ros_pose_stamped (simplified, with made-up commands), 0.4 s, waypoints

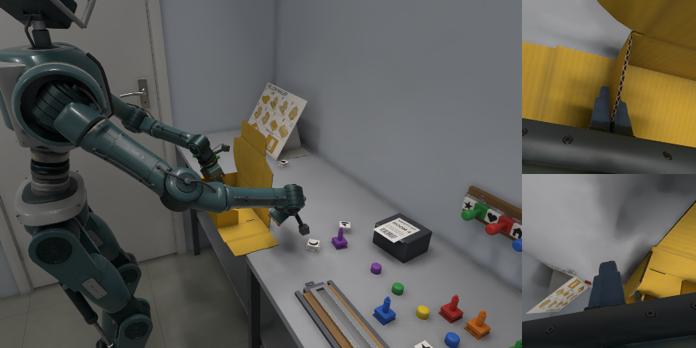R 601 -243 822, 27 67 -69, -87 -14 -47, 0. L 514 82 778, 41 0 -91, -2 -100 0, 2. Base. Camera 108 -1113 1456, 38 81 -44, 90 -43 0
right_pose: {position: {x: 0.6011, y: -0.2427, z: 0.8216}, orientation: {x: -0.751, y: 0.531, z: 0.093, w: 0.382}}
right_gripper: {position: 0.0000}
left_pose: {position: {x: 0.5142, y: 0.0823, z: 0.7778}, orientation: {x: 0.978, y: -0.008, z: 0.210, w: 0.001}}
left_gripper: {position: 0.0024}
base: {forward: 0.0000, left: 0.0000, turn_left: 0.000}

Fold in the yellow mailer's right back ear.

right_pose: {position: {x: 0.6020, y: -0.2431, z: 0.8186}, orientation: {x: -0.751, y: 0.532, z: 0.092, w: 0.379}}
left_pose: {position: {x: 0.5143, y: 0.0852, z: 0.7639}, orientation: {x: 0.979, y: -0.007, z: 0.204, w: -0.004}}
left_gripper: {position: 0.0000}
base: {forward: 0.0000, left: -0.0002, turn_left: 0.000}
